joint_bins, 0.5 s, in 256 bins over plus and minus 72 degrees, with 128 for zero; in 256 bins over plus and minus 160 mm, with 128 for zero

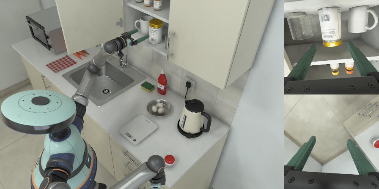R joints 129 36 -113 77 -60 98 -143, 484 -232 1197, 0 0 -100, 0 100 0, 80. L joints 142 69 -84 98 -144 94 -139, 418 543 1536, 70 72 -5, -72 70 1, 80. Torso joints 398. Camera 445 -757 2262, -2 74 -68, 100 2 -1

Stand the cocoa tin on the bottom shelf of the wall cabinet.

done
